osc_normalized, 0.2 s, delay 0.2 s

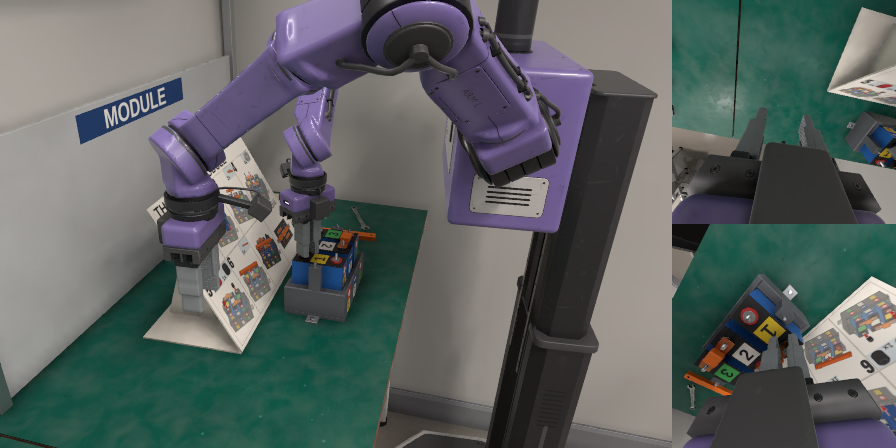R 374 42 937, 0 0 -100, 65 76 0, 13. L 466 337 1013, 0 0 -100, -3 -100 0, 46. Base. Camera 195 943 1435, 12 -89 -44, -99 -15 3

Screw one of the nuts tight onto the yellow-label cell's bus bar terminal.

[0.025, 0.008, -0.001, 0.001, 0.001, -0.652, 0.85, 0.000, 0.000, 0.000, 0.000, 0.000, 0.000, 0.03, 0.000, 0.000, 0.000]
